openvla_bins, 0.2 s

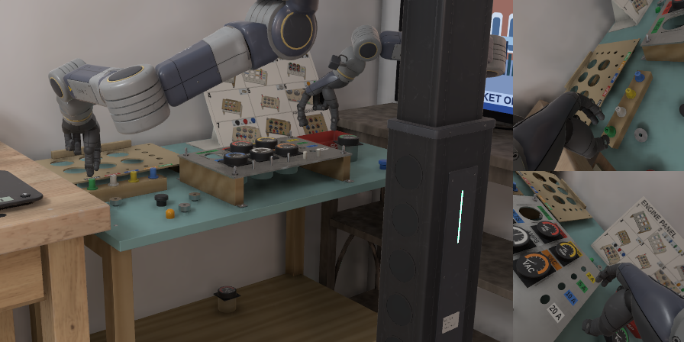R 156 -121 1820, -2 96 28, -82 -17 55, 71, tips 15 4 124, 24 90 126, 6 89 126, -10 40 66, -21 39 60. L -356 -8 1554, -1 96 27, 12 27 -95, 27, tips 15 -26 124, 23 -67 125, 6 -68 125, -10 -40 66, -21 -39 59. Base. Camera 500, 1 -96 -27

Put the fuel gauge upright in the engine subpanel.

154 123 152 128 126 127 187 128 128 128 128 128 128 128 128 128 128 128 128 128 128 128 128 128 128 128 128 128 72 128 128 128 128 128 128 128 128 128 128 128 128 128 128 128 128 128 128
